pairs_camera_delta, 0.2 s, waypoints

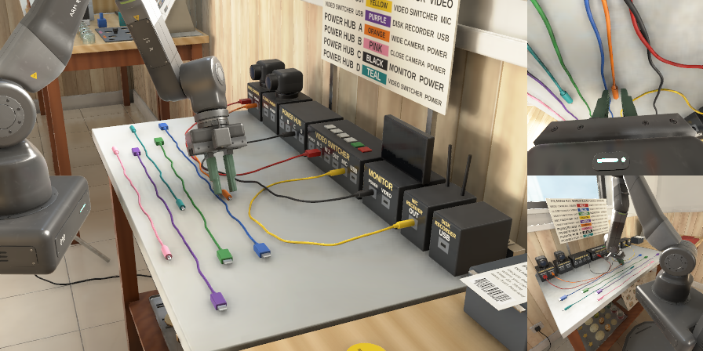R -77 23 1244, 19 98 -2, 91 -16 38, 21. Camera 534, 0 -92 -40

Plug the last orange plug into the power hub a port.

position x=+0 y=+2 z=+1 grip=-21
